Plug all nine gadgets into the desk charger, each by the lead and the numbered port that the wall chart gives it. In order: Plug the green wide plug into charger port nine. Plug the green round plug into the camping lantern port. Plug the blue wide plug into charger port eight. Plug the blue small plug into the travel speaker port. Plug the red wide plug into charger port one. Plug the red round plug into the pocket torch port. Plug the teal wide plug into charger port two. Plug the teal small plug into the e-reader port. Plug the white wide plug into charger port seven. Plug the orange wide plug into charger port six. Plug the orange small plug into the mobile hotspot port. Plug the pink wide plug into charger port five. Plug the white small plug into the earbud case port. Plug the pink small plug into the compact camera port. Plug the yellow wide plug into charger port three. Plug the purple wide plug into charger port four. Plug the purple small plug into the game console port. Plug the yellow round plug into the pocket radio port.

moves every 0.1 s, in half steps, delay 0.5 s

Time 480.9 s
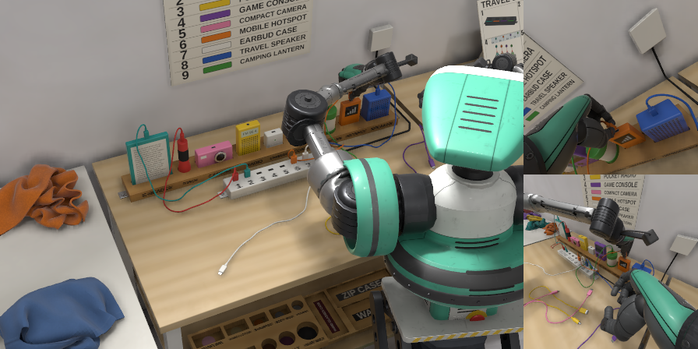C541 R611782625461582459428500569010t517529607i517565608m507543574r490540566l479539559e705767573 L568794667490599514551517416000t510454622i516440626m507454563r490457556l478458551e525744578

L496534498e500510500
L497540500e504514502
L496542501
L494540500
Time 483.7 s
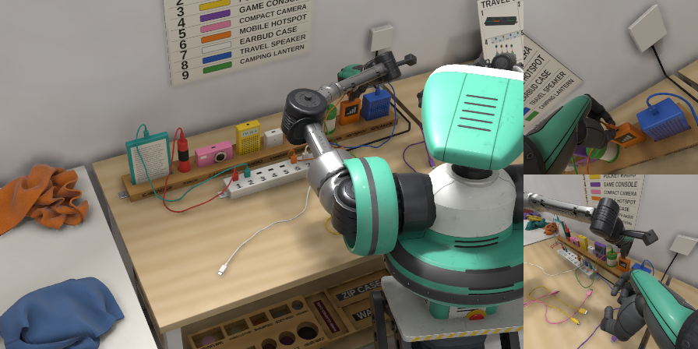C541 R611782625461582459428500569010t517529607i517565608m507543574r490540566l479539559e705767573 L567795667490599513551516416000t510458623i516441625m507454563r490457556l478458551e525743578

hold
hold
Li501510497
hold
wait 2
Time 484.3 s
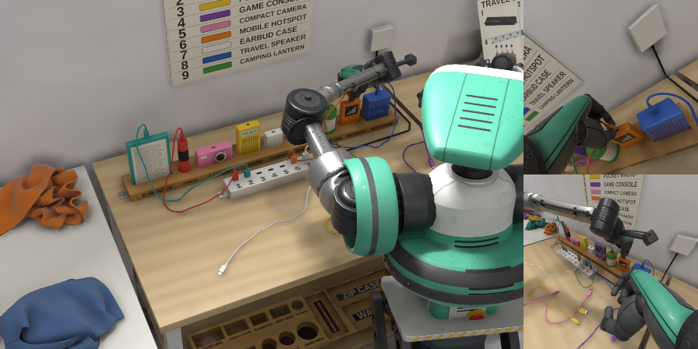C541 R611782625461582459428500569010t517529607i517565608m507543574r490540566l479539559e705767573 L567795667490599513551516416000t510458623i516441625m507454563r490457556l478458551e525743578

hold
hold
hold
hold
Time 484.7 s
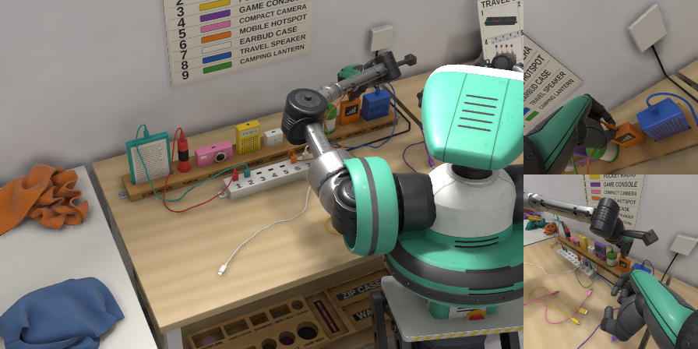C541 R611782625461582459428500569010t517529607i517565608m507543574r490540566l479539559e705767573 L567795667490599513551516416000t511458623i516441625m507454563r490457556l478458551e525743578

hold
hold
hold
hold
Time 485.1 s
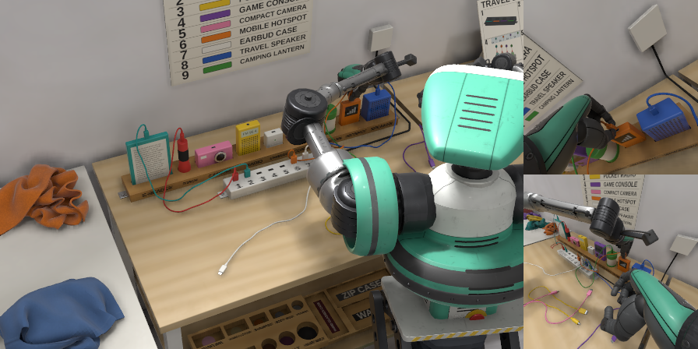C541 R611782625461582459428500569010t517529607i517565608m507543574r490540566l479539559e705767573 L567795667490599513551516416000t511458623i516441625m507454563r490457556l478458551e525743578

hold
hold
hold
hold
hold
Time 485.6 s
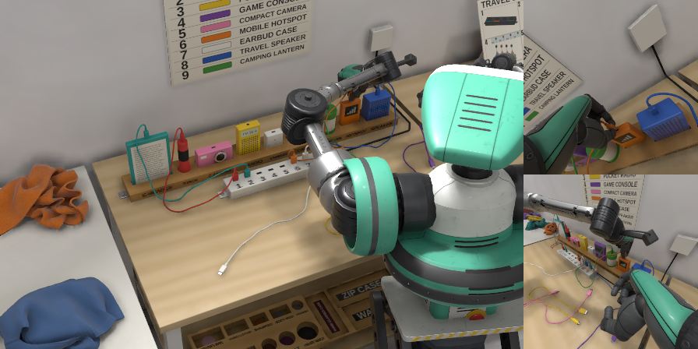C541 R611782625461582459428500569010t517529607i517565608m507543574r490540566l479539559e705767573 L567795667490599513551516416000t511458623i516441625m507454563r490457556l478458551e525743578

hold
R499502501496502501500t500498500i500502500 L499504499
R500504503490504501500 L499494499
R500506503484506501500i500501500 L499478501
R501508504480508502500 L499460501
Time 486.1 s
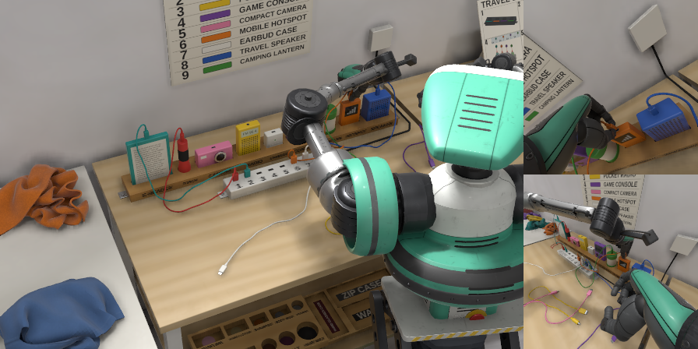C541 R611782625461582459428500569010t517529607i517565608m507543574r490540566l479539559e705767573 L567795667490599513551516416000t511458623i516441625m507454563r490457556l478458551e525743578

R503508503473510503500 L500444500
R503510503469512505500 L502440496
R503512503467514503500 L505442490e500468497
R501514504467514503500 L509450478
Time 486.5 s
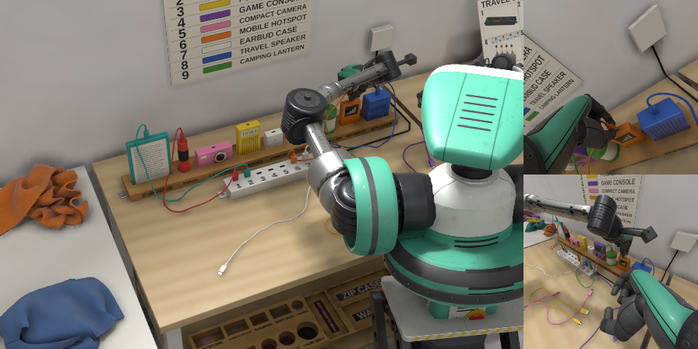C541 R611782626460580456429503570013t517528607i517567608m507543574r490540566l479539559e705767573 L567794667490599512551515415000t511458623i516441626m507454563r490457556l478458551e525743578

R500514503467514503500 L516458461500502500500
R501514501467514503500 L522470447500504497500
R501514501467514503500 L525482439499510493500
R503512503467512503500e497502503 L525492433498518486500
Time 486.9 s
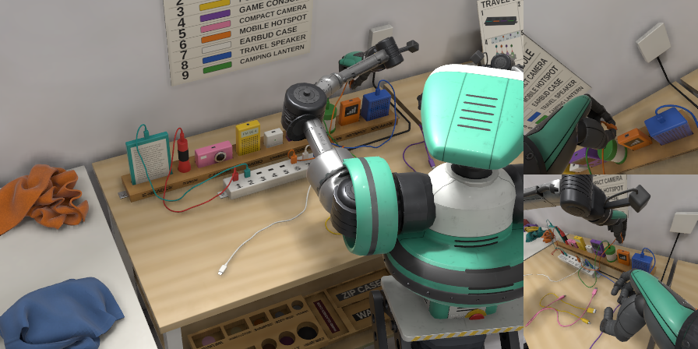C541 R611784626454569445434515574013t517527607i517567608m507543574r490540566l479539559e703768573 L567783667490599512551515416000t511458623i516441626m507454563r490457556l478458551e525740577

R503512503467512503500 L521502437495528477500
R503512503467514503500 L515508443494536470500e425516460
R501514501467514503500 L510512447493542466500
R501514501467512503500 L509512448494546464500
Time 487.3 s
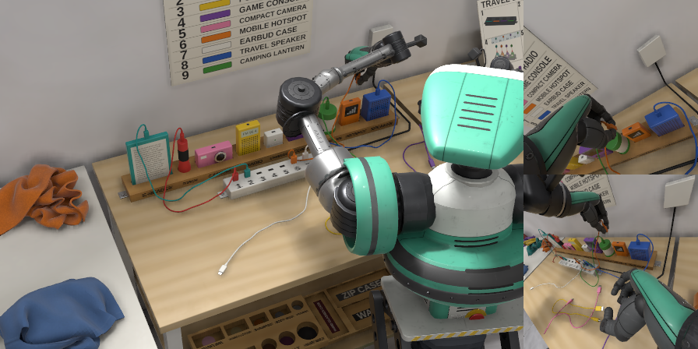C541 R611786626447554435441531574013t517527607i517567608m507543574r490540566l479539559e702770574 L571776658492599513550515415000t511458623i516441626m507454563r490457556l478458551e522735575

R500514500467512503500 L510514449494546462500
R501514501467514503500 L512514451494546462500
R503514500467514503500 L512514451494546462500
R503512500467512503500 L512514451496548463500
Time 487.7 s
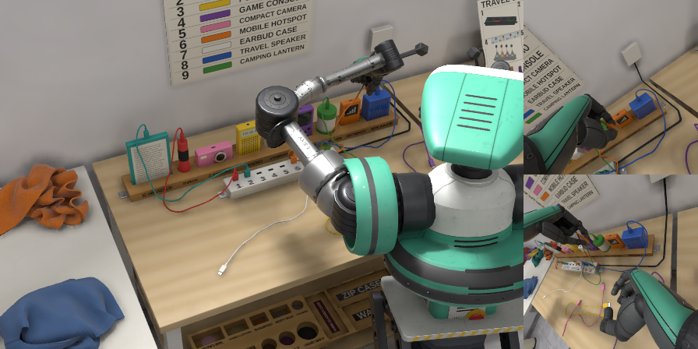C541 R611788627439537430447547571013t517527607i517567608m507543574r490540566l479539559e702771574 L576776646510599510533506406000t511458623i516441626m507454563r490457556l478458551e510736570

R496510496470512503500 L513516452494548462500
R486508491476510503500 L512516454494546462500
R475504482480508502500 L513516455494546462500
R464500473487506501500 L513514455496544463500
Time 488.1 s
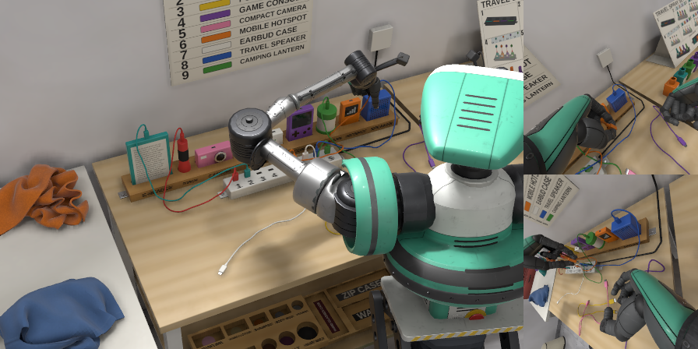C541 R611790627432519429452561563013t517527607i517567608m507543574r490540566l479539559e701773574 L579779635536593499502498400000t511458623i516441626m507454563r490457556l478458551e496744559

R457496469 L511512459497540465500
R457496469 L510512466497534470500
R464496476499500501500e499498501 L508510476498526477500
R477496484 L506506483498518486500
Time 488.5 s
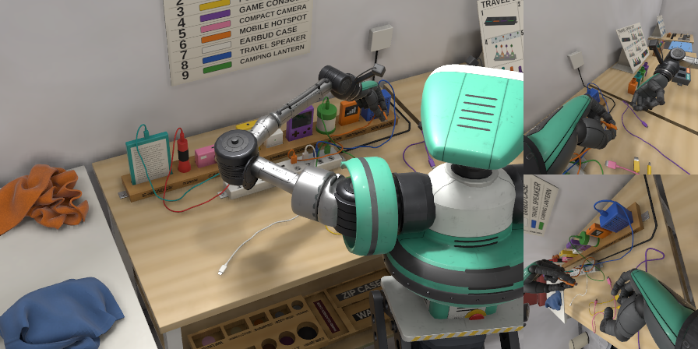C541 R610792626426504432455572553013t517527607i517567608m507543574r490540566l479539559e701775572 L582781625555581481469498405000t511458623i516441626m507454563r490457556l478458551e489752551

L503502492497510491500
R497498497
R500500500
hold
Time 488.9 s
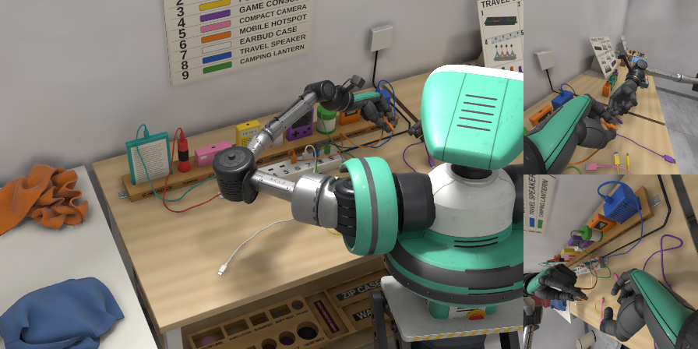C541 R601791620425501434456574551013t517527607i517567608m507543574r490540566l479539559e701777572 L585783616564567463446506416000t511458623i516441626m507454563r490457556l478458551e488761548

hold
hold
R496498496
R489498491
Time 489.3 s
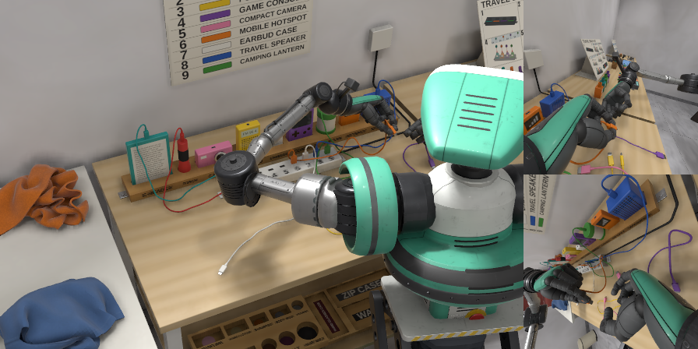C541 R599790618425500434455574550013t517527607i517567608m507543574r490540566l479539559e701776572 L585783615565564458441508420000t511458623i516441626m507454563r490457556l478458551e489764548

R479496487
R470494482
R464492479
R463492477
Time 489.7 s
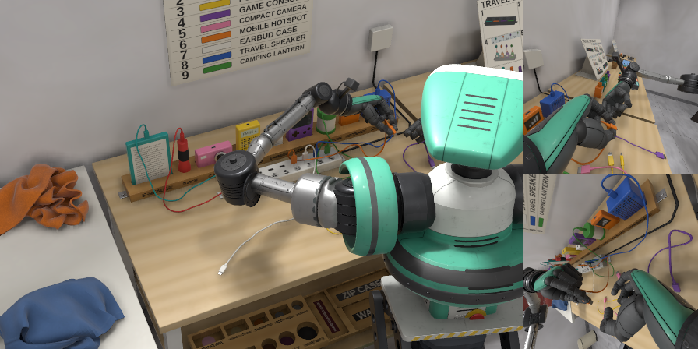C541 R599790619425500434455574551013t517527607i517567608m507543574r490540566l479539559e701776572 L585783615565563458441508420000t511458623i516441626m507454563r490457556l478458551e489764548

R465490480
R471490486
R480492494
R489494497
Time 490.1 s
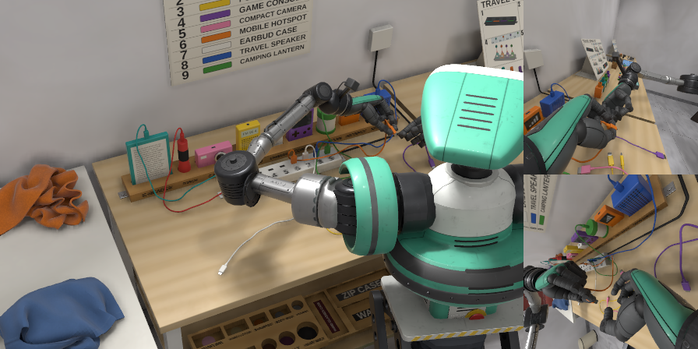C541 R594790616425500434455574551013t517527607i517567608m507543574r490540566l479539559e700777572 L585783615565564458441508420000t511458623i516441626m507454563r490457556l478458551e489764548

hold
hold
hold
hold
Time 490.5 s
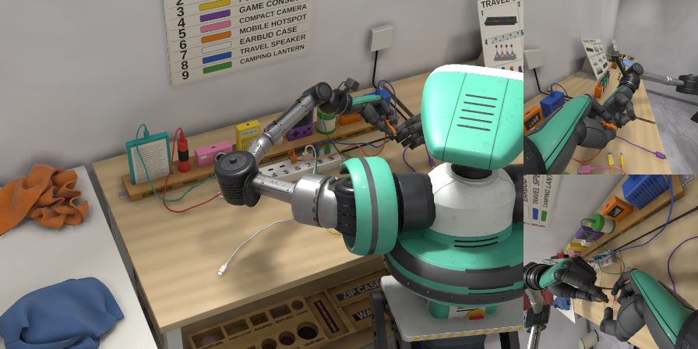C541 R588788612425500434455574550013t517527607i517567608m507543574r490540566l479539559e698777573 L585783615565564458441508420000t511458623i516441626m507454563r490457556l478458551e489764548

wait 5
R497498500501498499500
R496496501
R491492503503496497500
R491492503503494497500
R493492501503494497500
R494494500501496499500
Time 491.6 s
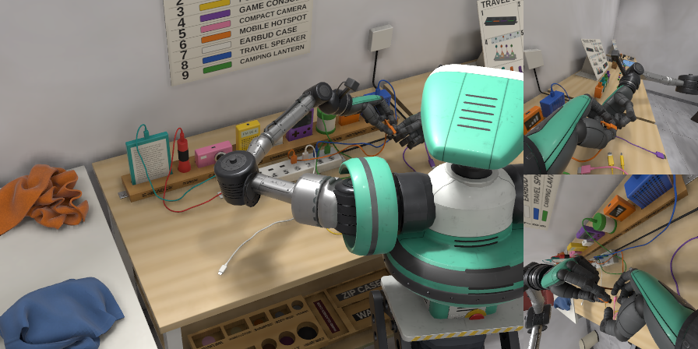C541 R587787612425500434455574550013t517527607i517567608m507543574r490540566l479539559e697777574 L585783615565564458441508420000t511458623i516441626m507454563r490457556l478458551e489764548

hold
hold
R500500500
hold
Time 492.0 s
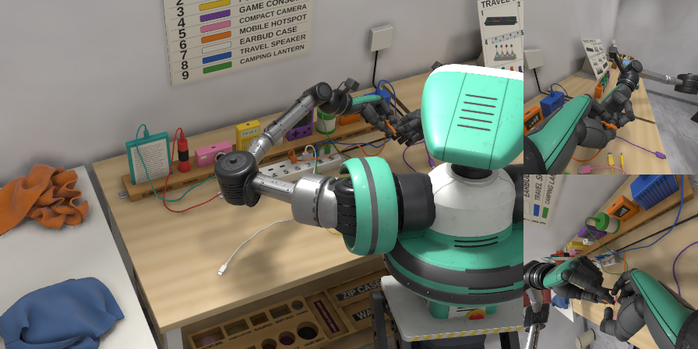C541 R585786612427503431455574550013t517527607i517567608m507543574r490540566l479539559e695777576 L585783615565564458441508420000t511458623i516441626m507454563r490457556l478458551e489764548

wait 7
R500498500500502497500t500505500i500495500
R500498500499502496500
R500498497499502496500i500495500
Ri500495500
Rt500501500i501495500
Rt500502500i500500499
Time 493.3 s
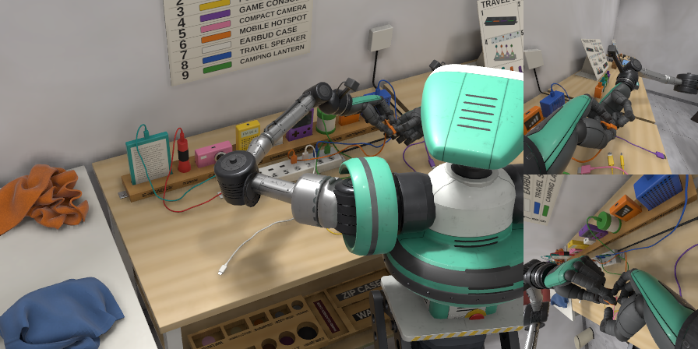C541 R585786612428503430455574550013t517527607i517567608m507543574r490540566l479539559e694776577 L585783615565564458441508420000t511458623i516441626m507454563r490457556l478458551e489764548

R500498500t500503500i500501499
Rt500503500
Rt500503500
Rt500503500
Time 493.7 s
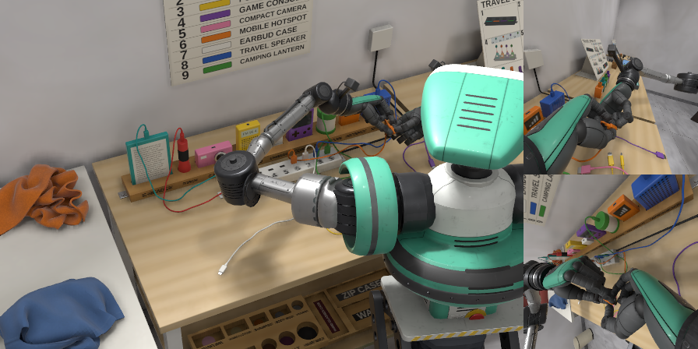C541 R585786612427504431457575550005t517532607i518561608m507543574r490540566l479539559e695775577 L585783615565563458441508420000t511458623i516441626m507454563r490457556l478458551e489764548

hold
R500500500t500499498i500498499
Rt501503497i501494498m500500498r500500498l500500499 Lt504491497
Rt502507495i502491496m500500497r500500497l501500497 Lt504496499i501506498m500500502r500501502l500500501
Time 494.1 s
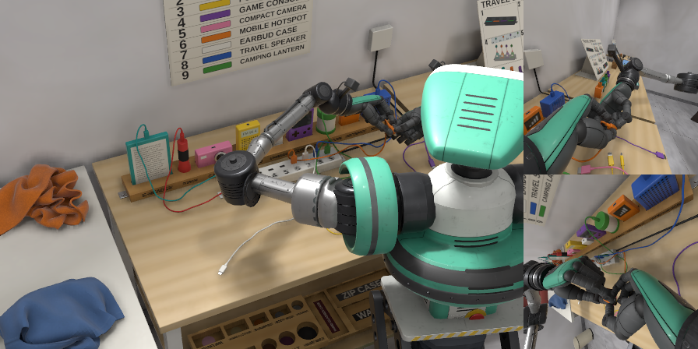C541 R585786612427504431457575550003t517535607i518561608m507543574r490540566l479539559e695775577 L585783615565564458441508420000t512458624i516441626m507454563r490457556l478458551e489764548

Rm500500497 Lt503506500i499499499m500502506r500502506l501502503
Rt501508496i501492496m500500497r500500497l501501497 Lt503513501i499495500m499501507r500501506l501502507
Rm500500497r500500497 Lt502513501i499495500r500501504
Rm500500497l500501498 Li499496500m500500504r500500502
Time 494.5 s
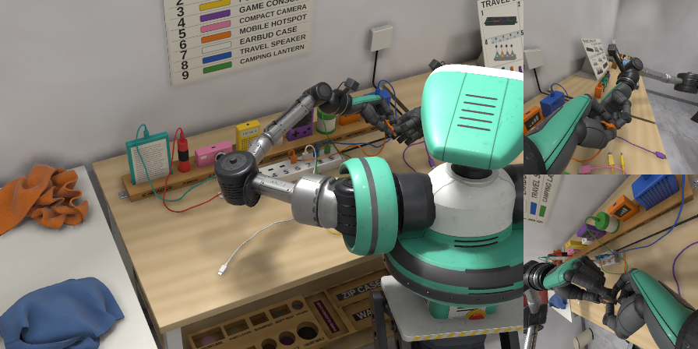C541 R585786612427504431457575550002t517536607i518562608m507543574r490540566l479539559e695775577 L585783615565564458441508420000t512458624i516441626m507454563r490457556l478458551e489764548

Rm500500497r500501497l500500498 Lt500503500i500498500m500500505r500500502l500500502
Rt501508496m500500497l500501498 Lm500500505r500500502
Lm500500506r500500502
Rm500500497r500501498l500501498 Li500501500
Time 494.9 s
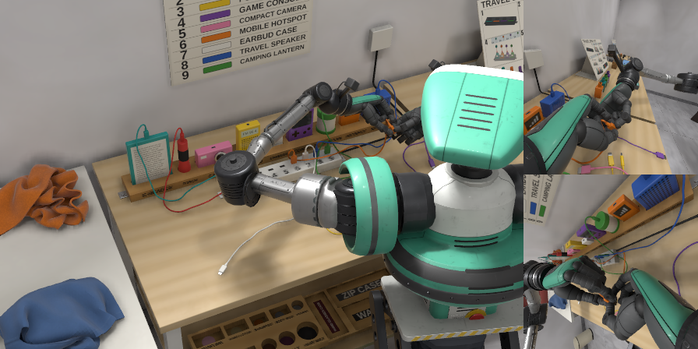C541 R585786612427504431457575550000t518536605i519559607m507543570r490540562l479539556e695775577 L585783615565564458441508420002t515464624i515438625m507456568r490458561l479460555e489764548

Lr500501501
Lr500501501
Rm500502499r500501499l500501499 Lm499500501
Lm499500500
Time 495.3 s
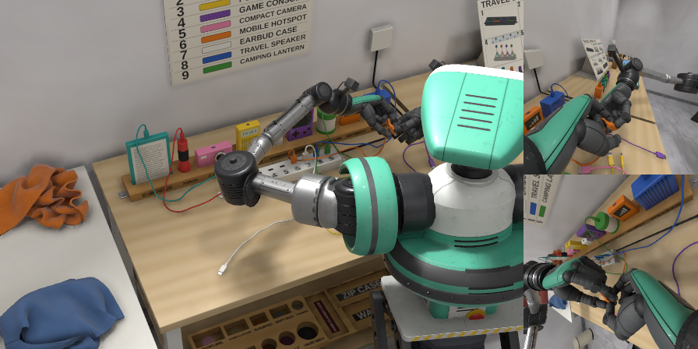C541 R585786612427504431457575550000t517537605i518559607m507543566r490541559l479540553e695775577 L585783615565564458441508420012t515472624i515434626m506456574r490459564l479461559e489764548

Lm499501500
Lm500501499
hold
Lm500500499
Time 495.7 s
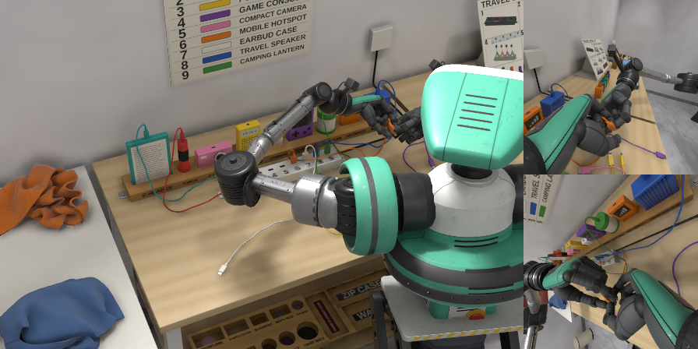C541 R585786612427504431457575550000t517537605i518559607m507543563r490542557l478541551e695775577 L585783615565564458441508420011t515472624i515435626m506456577r490459565l479461559e489764548

Lm500500499
L501500499m500500498
L501502499
Lm500499498
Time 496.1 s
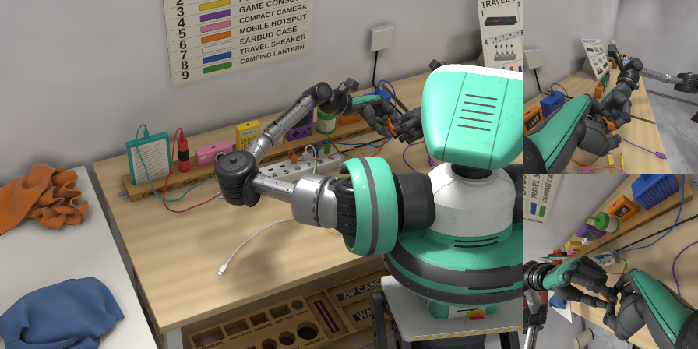C541 R585786612427504431457575550000t517537605i518559607m507545563r490543556l478542551e695775577 L585783615565564458441508420011t515472624i516435626m506457577r490460566l479461559e489764548

hold
L501500499
Lm501500500
L501498499501502501500
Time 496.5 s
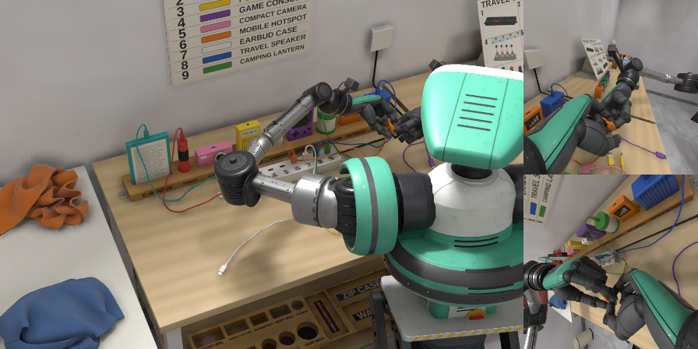C541 R585786612427504431457575550000t517537605i518559607m507545563r490543556l478542551e695775577 L585783615565564458441508420011t515472624i516435626m506457575r490460566l479461559e489764548

L501498501500508503500
L503496506500518506500e516494526
L504496510501526507500m500500501
L504494513501532507500
L505494512501536507500m499500501
L505492509501532507500
L504494507501524507500
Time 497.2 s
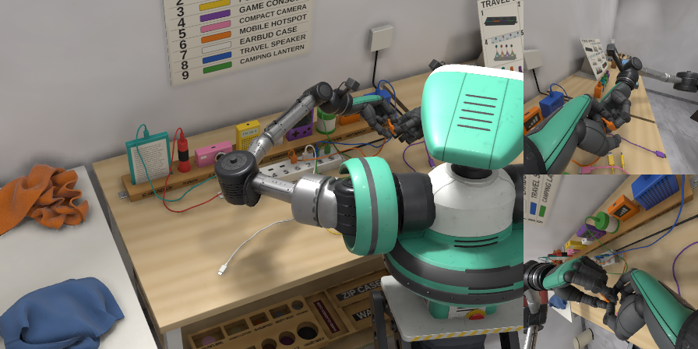C541 R585786612427504431457575550000t517537605i518559607m507545563r490543556l478542551e695775577 L585783615564564457439507421011t515472624i515435626m507456573r490460566l479461559e489764549

L501496504501514504500
hold
hold
hold
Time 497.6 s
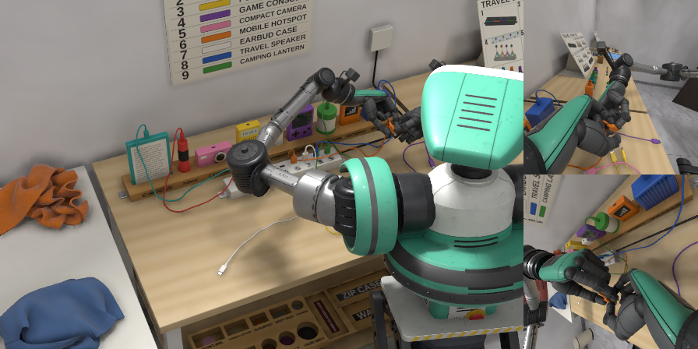C541 R585786612427504431457575550000t517537605i518559607m507545563r490543556l478542551e695776577 L586783617550567446424505436011t515472624i515435626m507456574r490460566l479461559e497763558

hold
hold
L499498496507494499500t500495500i500505500
L497498494511488498500
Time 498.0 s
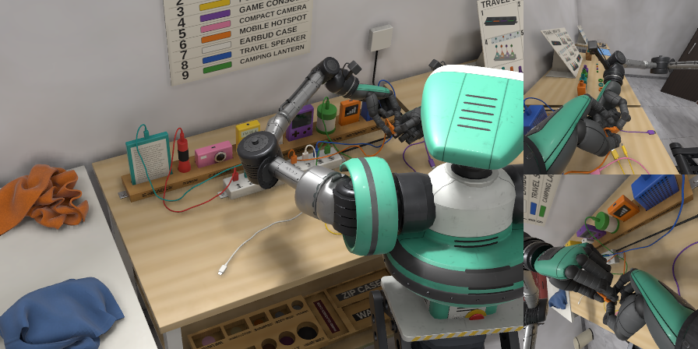C541 R585786612427504431457575550000t517537605i518559607m507545563r490543556l478542551e695776577 L586782617541569441416503445011t515472624i515435626m506456574r490460566l479461559e501762563

L496498496509490497500t500495500i501506500
L497498497504494499500t500495500i501506500
Lt500496500i501506500
Lt499495500i500506500
Lt500495500i500501499
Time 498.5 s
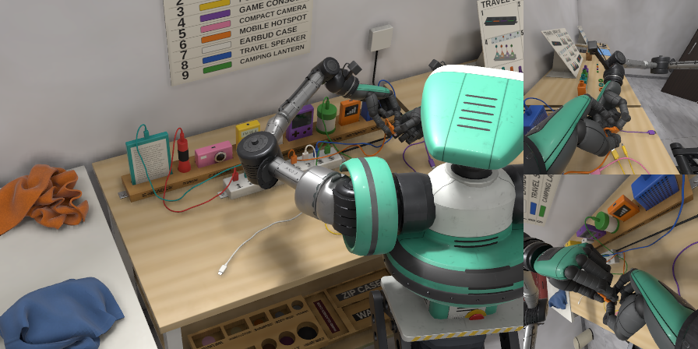C541 R585786612427504431457575550000t517537605i518559607m507545563r490543556l478542551e695776577 L586782617542570442417504444010t515471624i515436626m506456574r490460566l479461559e500762562

Lt500496499i501506498m500500499
Lt501493497i502510496m500500497r500500498l500500498
Lt501491496i502513495r500500497
Li502512496m500500497r500500497l501500497
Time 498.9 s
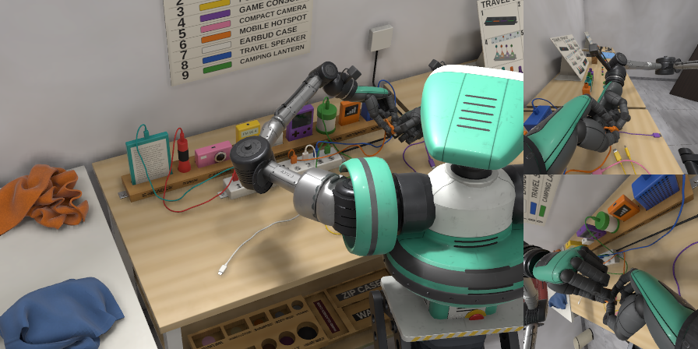C541 R585786612427504431457575550000t517537605i518559607m507545563r490543556l478542551e695776577 L585782617546572448420507440000t515464625i516443626m506456574r490460566l479461559e497763559

Lt501490497i502512496m500500497r500500497
Rt501506497i501494497 Lt500494498i501507498m500500497r500500497l501499498
Rt500502499i500498499 Lt500496499i501506498m500500497r500500497l500500498
Rt500499500i500501500 Lm500500497r500499498l500499498
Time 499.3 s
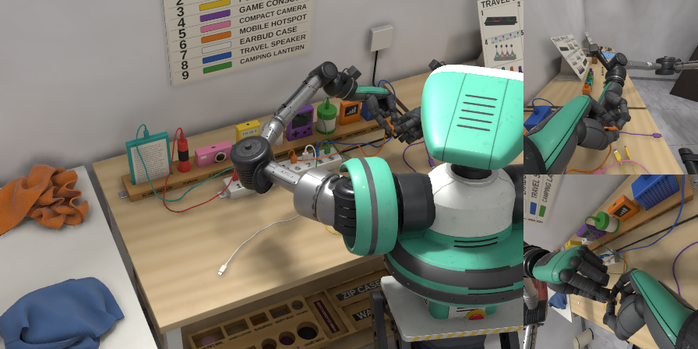C541 R585786612427504431457575550000t517537605i518559607m507545563r490543556l478542551e695776577 L585782617546572448420507440000t515463625i516443626m506456573r490460565l479461559e497763559

Rt500499500i500501500 Lm500500499
Rt500498500i500502500 Lr499499500
Rt500498500i500502500
Rt500496500i499504499
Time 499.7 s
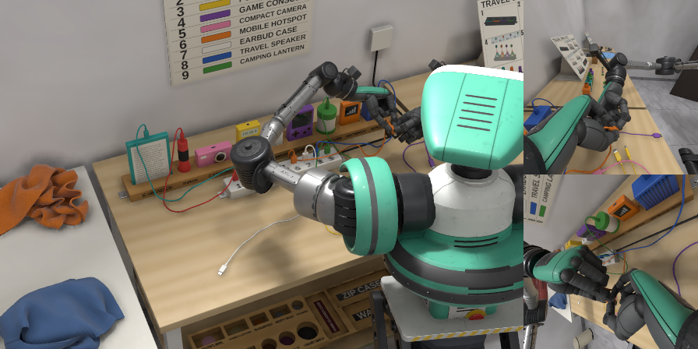C541 R585786612427504431457575550000t517537605i518559607m507545563r490543556l478542551e695776577 L586782617546572448420507440000t515463624i516444626m506456569r490460561l479460556e497763559

Ri499503500m500500501r500500501l500500501
Rm500499505r500499502l501498503
Rt501498500m500498507r500498506l501497504
Rm500498508r500499504l500499503
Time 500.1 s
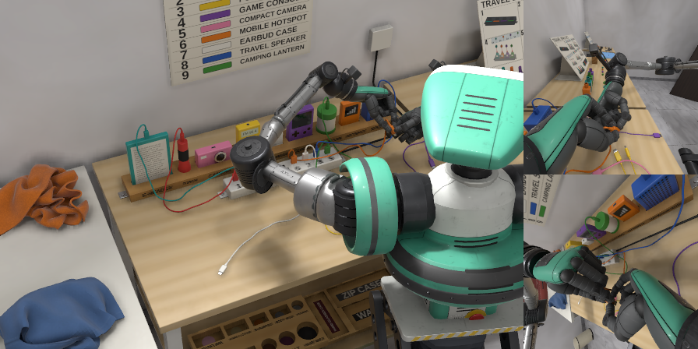C541 R585786612427504431457575550004t517534606i518561608m507545563r490543556l478542551e695776577 L586782617546572448420507440000t515464624i517445626m506456567r490459559l479459554e497763559

Rm499500506l500499502
Rr500500502l500500502
Rm500501502 Lt501494499i500505499r500500501l500500501
Rr500500502l500500502
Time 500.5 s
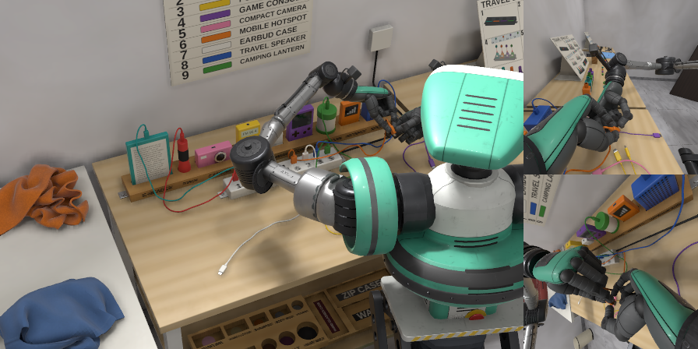C541 R585786612427504431457575550009t517531606i518565607m507545564r490542557l478542552e695776577 L585782617546572448420507440000t515464624i517445626m506456567r490459559l479459554e497763559

R504502499m500500501r500500502
R508504500r500500502l501500502
R517508501r500500502
R525510504
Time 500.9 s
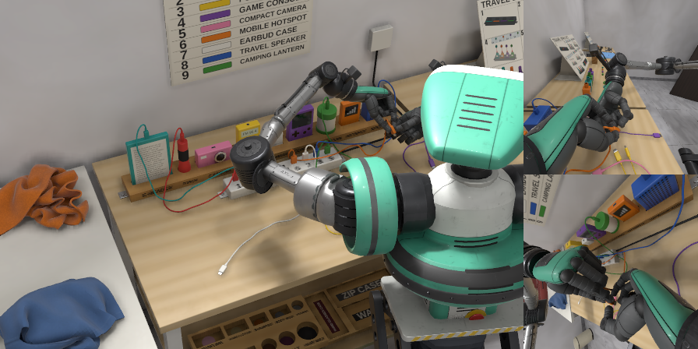C541 R585786612427504431457575550010t518529606i518565608m506543573r490541562l478539556e695776577 L585782617546572448420507440000t515464624i517445626m506456567r490459559l479459554e497763559

R538512511r500499501l500500501 L498498504500496503500
R550512522 L495496513501488507500
R557508532504500496500e517486492 L491494522502478514500e489474494
R558502536509498492500e516478499 L488492531505468520500e485464492
